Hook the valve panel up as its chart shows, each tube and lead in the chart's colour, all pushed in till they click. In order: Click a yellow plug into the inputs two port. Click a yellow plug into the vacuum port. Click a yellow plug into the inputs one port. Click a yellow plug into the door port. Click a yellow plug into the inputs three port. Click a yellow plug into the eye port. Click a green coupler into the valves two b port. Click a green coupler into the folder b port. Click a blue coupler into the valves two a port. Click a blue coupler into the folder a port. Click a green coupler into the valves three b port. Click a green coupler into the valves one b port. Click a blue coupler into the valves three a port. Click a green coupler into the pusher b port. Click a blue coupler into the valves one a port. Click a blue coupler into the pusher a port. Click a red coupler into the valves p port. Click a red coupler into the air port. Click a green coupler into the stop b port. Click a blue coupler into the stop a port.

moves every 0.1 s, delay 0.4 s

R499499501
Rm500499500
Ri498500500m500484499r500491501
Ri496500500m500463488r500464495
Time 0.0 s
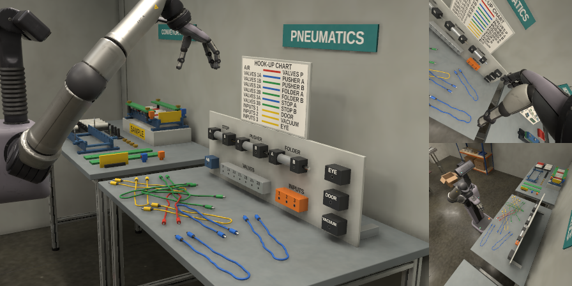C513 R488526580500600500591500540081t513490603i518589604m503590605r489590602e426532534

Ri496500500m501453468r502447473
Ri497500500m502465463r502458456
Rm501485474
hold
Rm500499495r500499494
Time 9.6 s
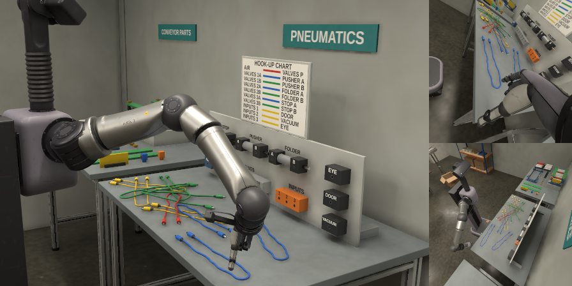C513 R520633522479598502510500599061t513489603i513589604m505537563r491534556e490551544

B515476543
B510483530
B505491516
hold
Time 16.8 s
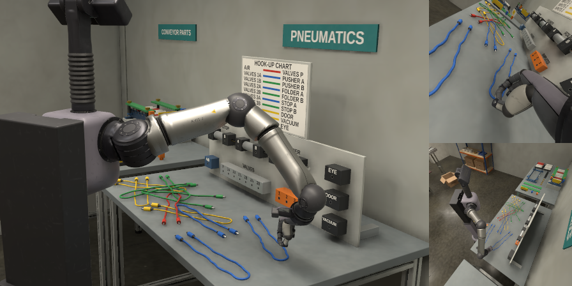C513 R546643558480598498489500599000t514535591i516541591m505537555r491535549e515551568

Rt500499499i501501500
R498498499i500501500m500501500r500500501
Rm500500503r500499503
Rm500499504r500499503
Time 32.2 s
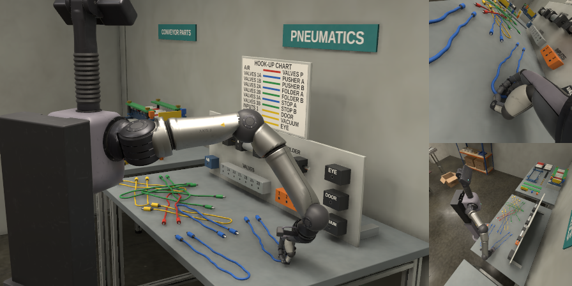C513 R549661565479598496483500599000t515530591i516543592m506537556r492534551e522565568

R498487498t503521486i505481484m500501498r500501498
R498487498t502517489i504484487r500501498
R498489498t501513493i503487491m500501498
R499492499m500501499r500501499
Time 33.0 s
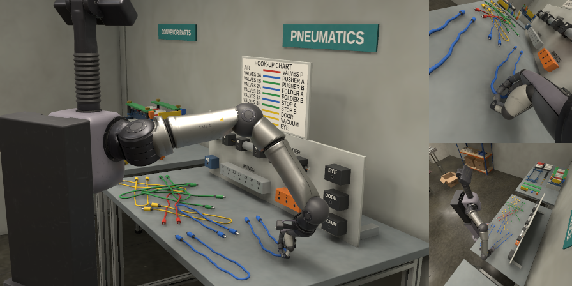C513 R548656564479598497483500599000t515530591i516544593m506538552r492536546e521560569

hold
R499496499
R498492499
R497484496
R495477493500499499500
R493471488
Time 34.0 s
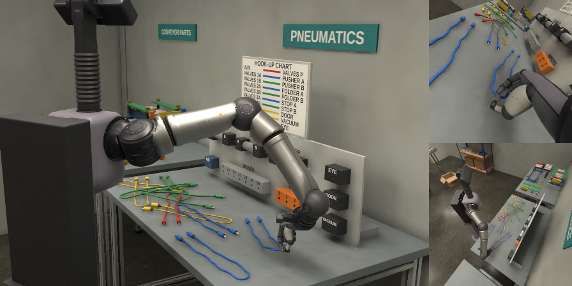C513 R547649562480598496482500598000t515530591i516544593m506538553r492536546e520555570

R482461490500497500500t503521487i505481484
R475457498500496500500t503523484i505479481
R468454505500494500500t504524482i506478479
R463451510500493500500t504525481i506477478
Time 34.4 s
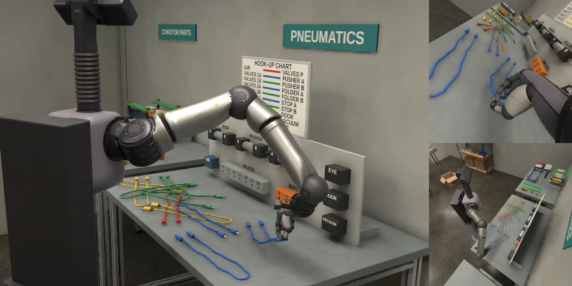C513 R544637556479598496481500598000t515530591i516543593m506538553r492536546e517547570

R460450513500493501500e464463524
R458449514500493501500e460464523
R458450515500493501500e456466523
R457452517500492501500
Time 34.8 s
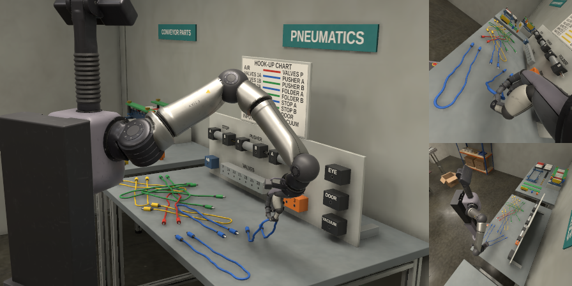C513 R535622556480598495476500597000t515530591i516543592m506538553r492536546e509536577

R457456520500492501500
R455462526500491501500
R455469531500491501500
R460479529500491501500
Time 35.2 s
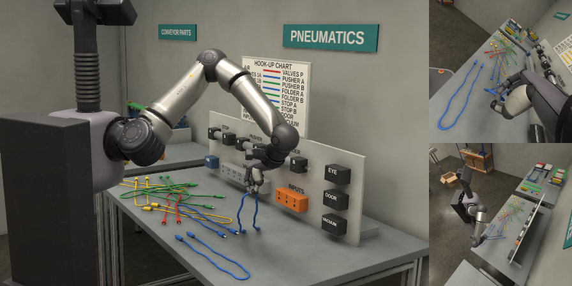C513 R521605561481598493468500595000t515530591i516543593m506538553r492536546e494524585

R469491523500492501500
R487507506500493501500
R505521490500494501500t504524482i506478480
R520533476500495500500t503520486i505481484m500500499
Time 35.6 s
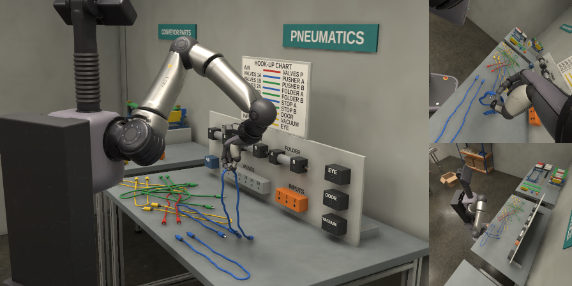C513 R506594570481598491458500591000t515530591i516543593m506538553r492536546e476518594

R529540468500496500500t502516490i504485488r500501499
R532543465500496500500t501515491i503486489
R531543464500497500500t502517489i504484487r500500501
R529544465500497499500t502520487i504482485m500500501
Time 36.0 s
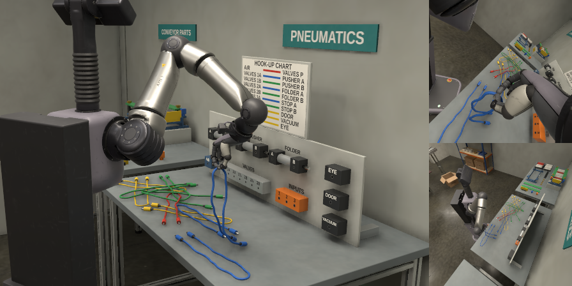C513 R505599569481598490451500587000t515530591i516543593m506538552r491536546e479519594

R528545466t503522485i505480482
R527546467t503524483i505478480e542532467
R526546468t504525481i506477478e538535465
R525546468e534537464
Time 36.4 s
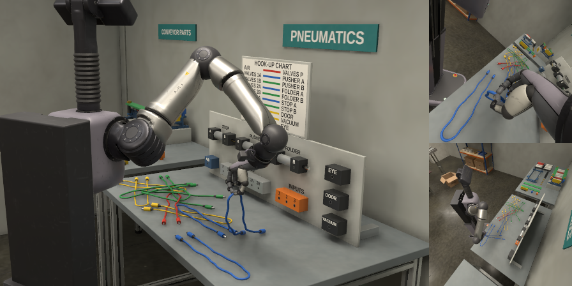C513 R516614557481598490448499585000t515530591i516544593m506538552r492537547e498528585

R525546468e530540464
R525546468e526542463
R525546468i506477477e522545462
R524546469e517545460
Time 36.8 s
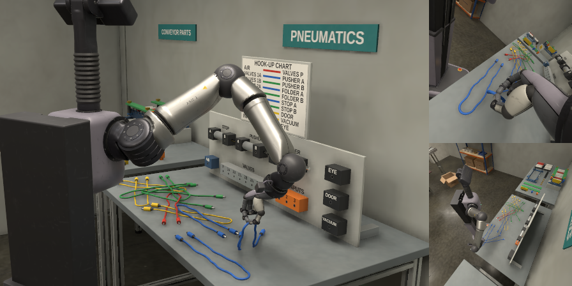C513 R525630546481598490447499585000t515530591i516543593m506538553r492537547e512539573

R523544471
R518539477
R513533483
R507523490t504525480
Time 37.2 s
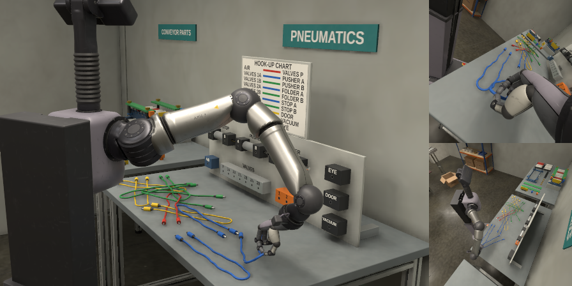C513 R534646535481598490447499585000t515530591i516543593m506538553r492537547e520554560

R503514496t504524482i506478479
Rt503520486i505481483m500500499r500500499
Rt502516490i504484488
R499500501t501514492i503486490
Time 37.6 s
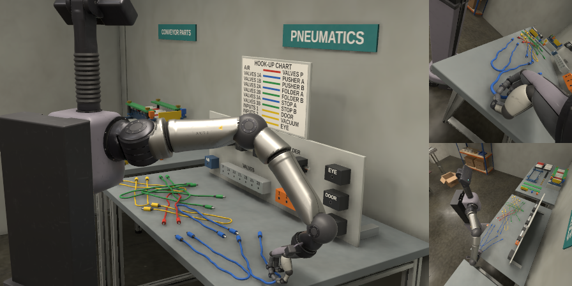C513 R540659528482598489447499585000t515530591i516543593m506538553r492537547e522567550

hold
hold
Rm500500501
Rr500500501
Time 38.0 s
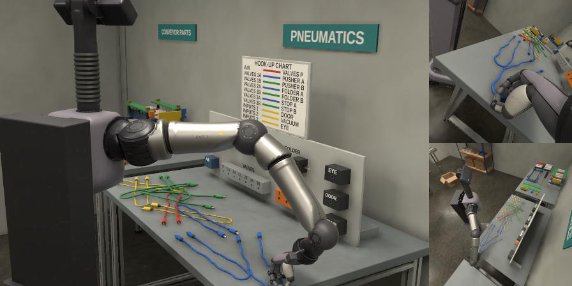C513 R540660527482598489447500585000t515530592i516544593m506538552r492537546e522568549

Rt501514492i503487490
Rt501506502i501495501m500499502r500499502
Rt500484512i497518512m500498506r500499504
Rt500468512i497534512m500499509r500498507
Rt498465509i497541508r500498506
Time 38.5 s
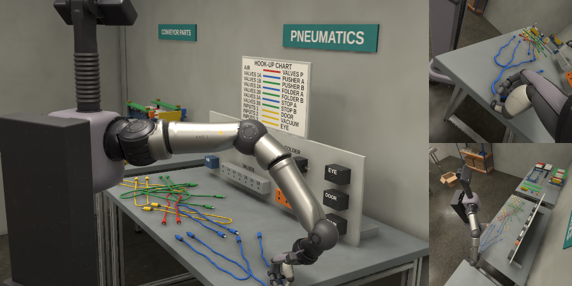C513 R540660527482598489447500585000t515530592i516544593m506538553r492537547e522568549

Rt497463502i497543501r500499505
Rt496474497i499540494
Rt498494499i499543490
R498510504t500504501i500539487
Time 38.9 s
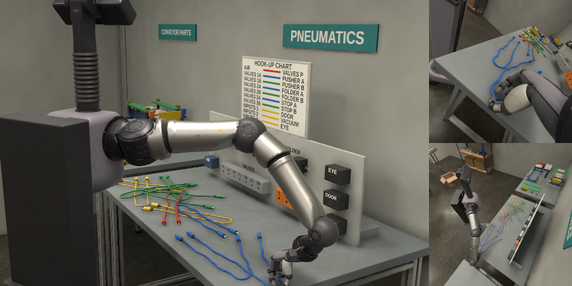C513 R540658528483598489447500585023t516511605i514558606m506536561r492534553e522567550

R499499502i500516491
R499490501i500505497
R498484501i500497502
R499480500i500485507
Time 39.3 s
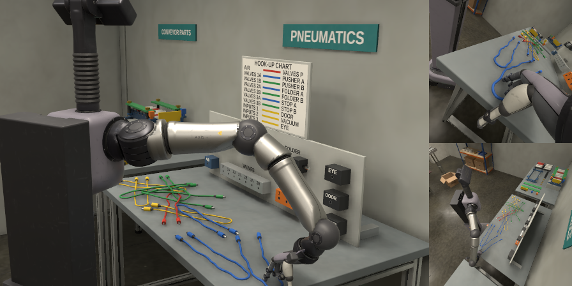C513 R540660527482598490447499585065t512491604i513599599m506537562r492534556e522568549

R499475501i500482508
R500473501
R499475501i500493502
R499480500e498488503
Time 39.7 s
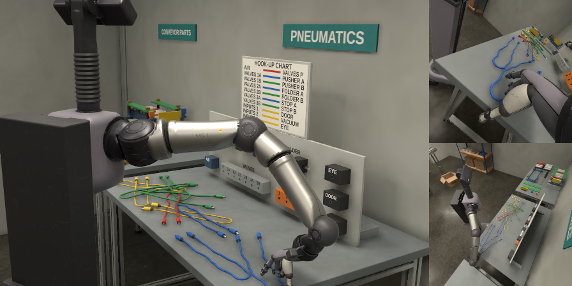C513 R540656528482598489447500585060t513495605i513597600m506537562r492534556e522565551

R499487500
hold
hold
hold
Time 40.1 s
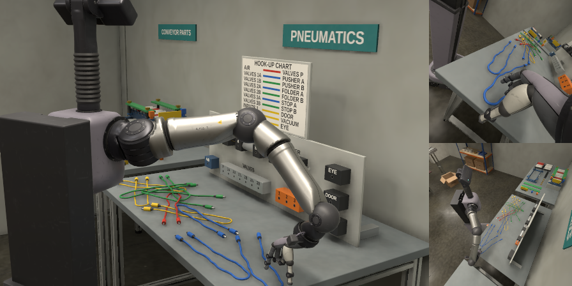C513 R540647528482598489447500585053t513494605i513583605m506537562r492534556e522560554

R499496501t500503500i500497499
R499492501t500507497i500490491
R499486501500501500500t500511491i500487486
R499481501t500511486i500490488
R499481501500502501500t500509489i501491494
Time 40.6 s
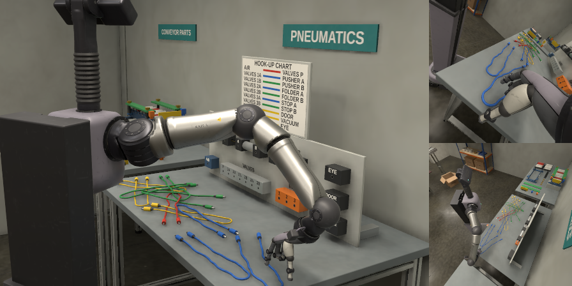C513 R540646527482598489447500585052t513495605i513582605m506537562r492534556e521559554

R499484500t500510494i501491499
R499490500t501510498i501495500
Rt500506499i500496500
Ri500498500
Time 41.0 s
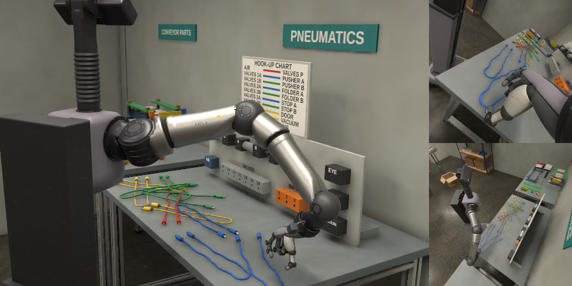C513 R540641528482598490448500586030t513509593i513567592m506537562r492534556e521556556

hold
Rt500501500
Rt500500499i500498499
Rt501501500i500499500 B502503500
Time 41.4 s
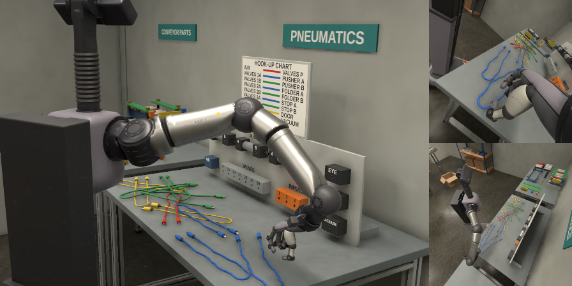C513 R540639528481598490449499586018t513518591i514559592m506537562r492534556e521555557

Rt501503499i501496499r500500499 B505509500
Rt500501500i500501500r500499500 B510517500
B514524500
B518531500
B521536501
Rr500501500 B524542501
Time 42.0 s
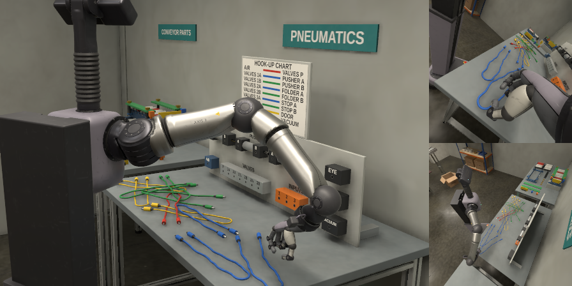C513 R539639529481598490449499586015t514520590i514557591m506537562r492534555e519555560

B527547501
B530552500
B532556500
B534560501
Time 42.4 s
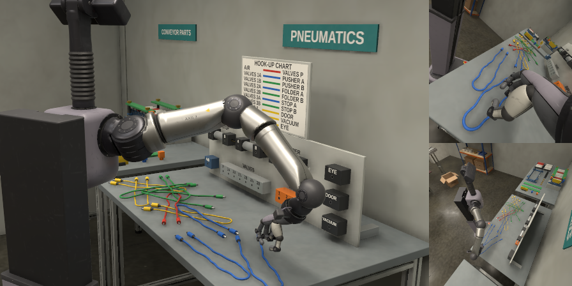C513 R532639543481598490449499586016t514520590i514559591m506537562r492533556e511555575

B536562501
B537564501
B538565501
B538565501
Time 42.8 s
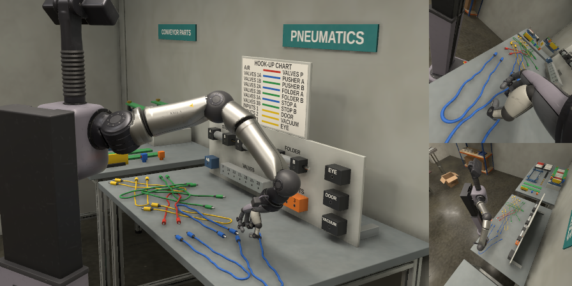C513 R519639565481598490449499586016t514520590i514559591m506537562r492534556e497555598

B537564500
B536563500
B535561501
B534559501
